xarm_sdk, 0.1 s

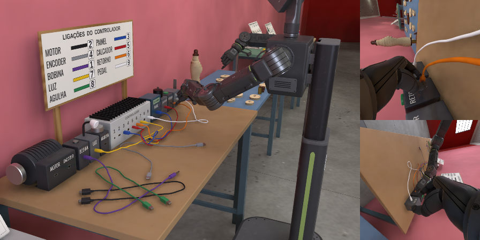R 450 -369 223, 58 5 -81, -9 100 0, 14, tips 12 21 104, 13 58 105, 6 36 62, -8 34 55, -18 33 50. L 629 -118 48, 71 -1 -71, 0 100 -1, 1, tips 14 -29 104, 13 -49 105, 5 -37 53, -8 -36 47, -19 -36 43. Base. Camera -164 1731 652, 36 -87 -33, -92 -39 2
right.set_servo_cartesian([450.3, -369.1, 223.3, -179.9, 35.4, -174.7])
right.set_gripper_position(145)
right.move_thumb(12.5, 20.7, 104.4)
right.move_index(12.7, 57.7, 105.4)
right.move_middle(5.7, 36.3, 61.7)
right.move_ring(-8.3, 33.6, 55.5)
right.move_little(-18.1, 33.0, 50.0)
left.set_servo_cartesian([629.0, -117.8, 48.3, -178.8, 44.9, -179.1])
left.set_gripper_position(13)
left.move_thumb(13.6, -29.2, 104.3)
left.move_index(13.3, -48.8, 105.3)
left.move_middle(5.4, -37.4, 52.7)
left.move_ring(-8.2, -36.3, 47.1)
left.move_little(-18.5, -35.6, 42.5)
base.move(0.0, 0.0, 0.0)

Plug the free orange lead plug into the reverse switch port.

right.set_servo_cartesian([450.3, -369.0, 223.3, -179.8, 35.5, -174.7])
right.set_gripper_position(149)
right.move_thumb(12.6, 20.7, 104.4)
right.move_index(12.5, 56.9, 105.3)
right.move_middle(5.7, 36.4, 61.9)
right.move_ring(-8.3, 33.5, 55.5)
right.move_little(-17.6, 33.2, 49.5)
left.set_servo_cartesian([635.1, -115.5, 48.5, -178.8, 45.0, -179.1])
left.set_gripper_position(0)
left.move_thumb(16.6, -61.3, 87.3)
left.move_index(20.2, -18.8, 87.2)
left.move_middle(5.4, -37.5, 52.7)
left.move_ring(-8.3, -35.8, 47.6)
left.move_little(-18.2, -35.7, 42.4)
